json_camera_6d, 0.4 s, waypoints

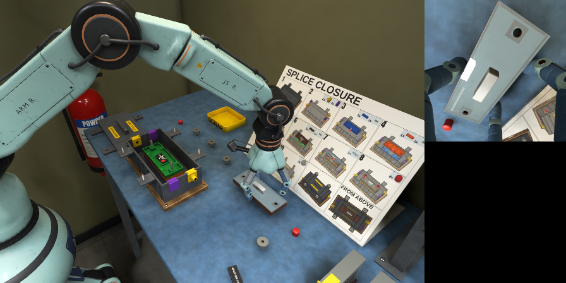R 135 125 749, 2 80 60, 81 -36 46, 71, tips 0 -46 148, 37 21 147, -37 21 146. Base. Camera 581, -2 -80 -60
{"arm": {"position": [0.135, 0.125, 0.749], "rotation": [-0.585, -0.477, 0.656, 0.811, -0.362, 0.459], "gripper": 0.071, "thumb": [0.000, -0.046, 0.148], "index": [0.037, 0.021, 0.147], "middle": [-0.037, 0.021, 0.146]}, "base": [0.000, 0.000, 0.000]}

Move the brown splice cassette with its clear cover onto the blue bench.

{"arm": {"position": [0.135, 0.137, 0.758], "rotation": [-0.585, -0.476, 0.657, 0.811, -0.364, 0.458], "gripper": 0.056, "thumb": [0.000, -0.031, 0.145], "index": [0.031, 0.011, 0.145], "middle": [-0.031, 0.011, 0.145]}, "base": [0.000, 0.000, 0.000]}
